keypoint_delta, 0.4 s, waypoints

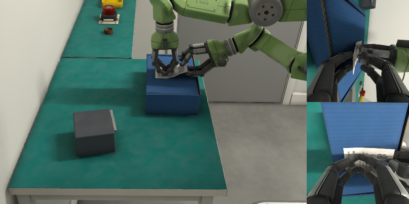R 54 657 1136, 5 100 0, 100 -5 0, 0, tips 18 -3 145, 18 6 145, -18 5 145, -18 -4 145. L 123 636 1138, -90 44 0, -44 -90 0, 17, tips 19 15 147, 18 -19 146, -18 -18 146, -18 15 146. Base. Camera 749, 1 57 82, 100 -2 0

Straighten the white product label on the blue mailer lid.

R501504500500499500500499501t500524485i500464474m500462473r500537473 L508501500498493500502503500t500501500i500494501m500498501r500500500 B500500500
